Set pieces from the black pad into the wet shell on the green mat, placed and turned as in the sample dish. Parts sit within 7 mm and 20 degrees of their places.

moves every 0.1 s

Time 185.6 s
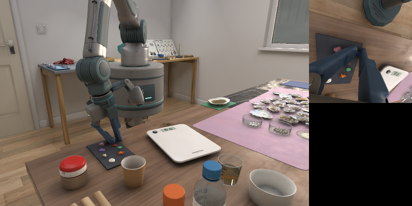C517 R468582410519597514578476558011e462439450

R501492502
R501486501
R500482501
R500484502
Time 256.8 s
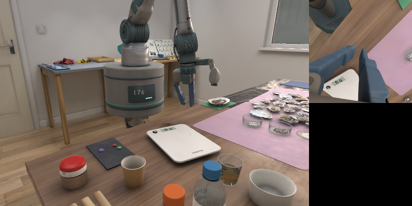C517 R538566457513599507589492455016e512414481

R458500458500548506500
R458500458500548506500
R458500458499549506500
R458500459499549506500
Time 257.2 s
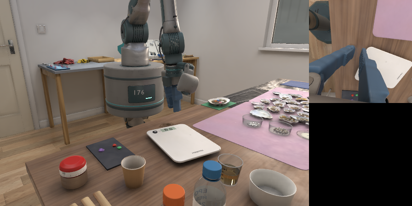C517 R521567440509600501542497409016e502415475

R458500458499549505500
R458500458499549505500
R458500457499549505500
R457501457498548505500
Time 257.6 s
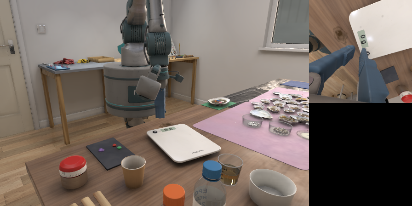C517 R504567423503600498476498403016e493418468

R455504455498546505500
R453506453498543504500
R453510452498536504500
R455513455498528503500
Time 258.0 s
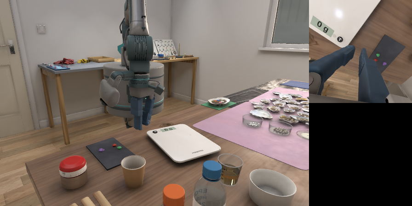C517 R485570405497600496429495430016e483425460

R462515461499518502500
R469515469499511502500
R479514478
R487511486
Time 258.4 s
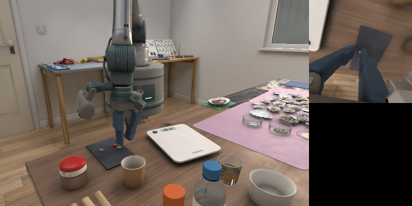C517 R474576393495600497420494440016e476434452

R494507494
R497504499499500500500
hold
R500501502
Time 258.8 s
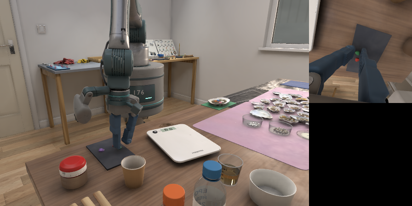C517 R472578392495600496420494440016e475437451

hold
hold
hold
hold
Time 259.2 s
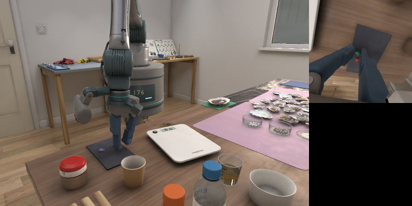C517 R472578392495600496420494440016e475437451

hold
R501498501
R502498501
hold
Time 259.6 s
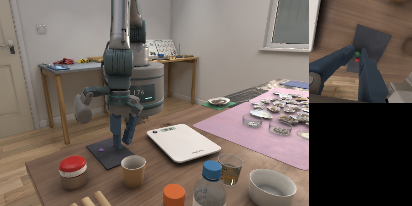C517 R473578392495600496420494440016e475437451

hold
hold
R498503501
R497506501499501501500
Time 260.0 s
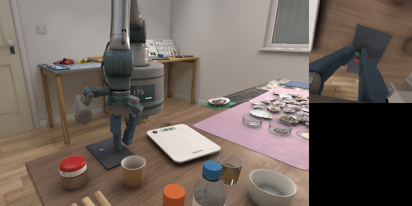C517 R472579392495600496420493440016e475437451

R497507501
R500504501
R501501502
R503499503
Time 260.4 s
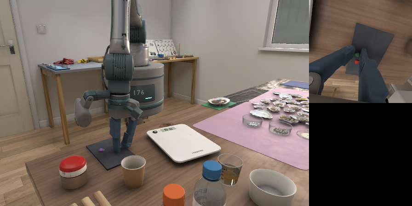C517 R472581393494600496420493441016e475439450

R504498503
R504498503
R504498503
R504499504
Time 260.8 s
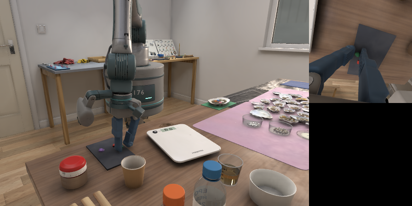C517 R473581393494600495420492441016e476438450

R504499504
R504499504
R503498503
R502498503
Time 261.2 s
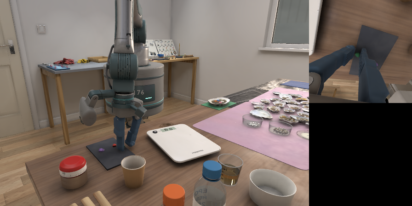C517 R475581394494600495420492441016e477438450

hold
R500498501
R500496500
R500493500500499500500
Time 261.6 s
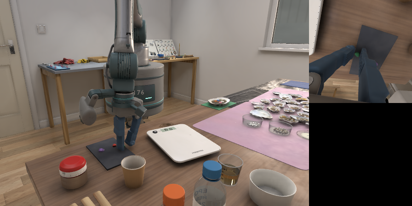C517 R475580394494600495420492441016e477437450

R500492501501493499500
R500494502502486499500
R501496502503476498500
R501497503504466497500
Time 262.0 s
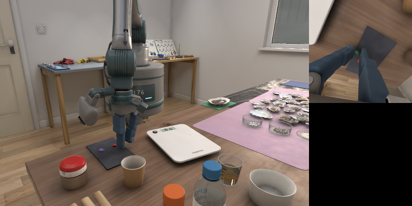C517 R475579395497600498436496423016e476436451

R501497503504455496500
R501497502503448495500
R502497502503443493500
R502497503502441492500
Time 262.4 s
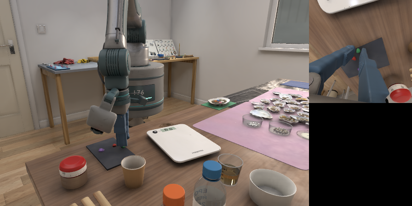C517 R475578395503600502493502400016e474437451

R501497503501441491500
R501497503500441490500
R502498503499441490500
R502499503497441489500
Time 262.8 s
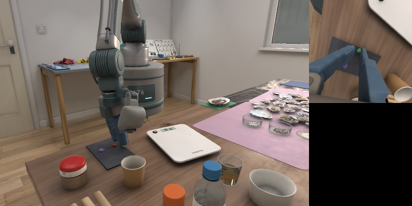C517 R475578396511599509576497435016e471439450

R502499504496441487500
R501499504495442486500
R501498503494444486500
R501498503494448487500
